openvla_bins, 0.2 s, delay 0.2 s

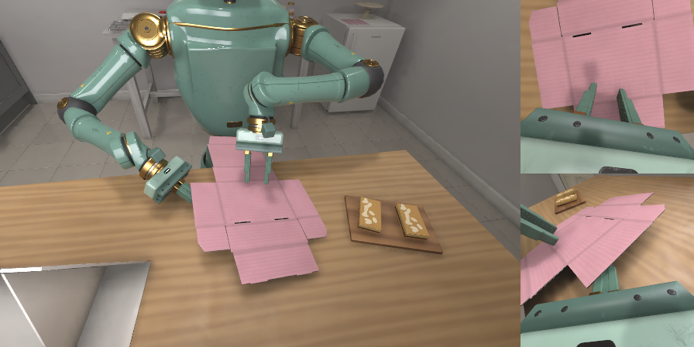R -143 71 612, 79 60 8, -39 60 -69, 0. L -8 12 645, -8 96 28, -100 -8 2, 37. Base. Camera 491, 5 -74 -67

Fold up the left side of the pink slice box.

128 128 128 128 128 128 0 128 137 136 128 127 128 92 128 128 128
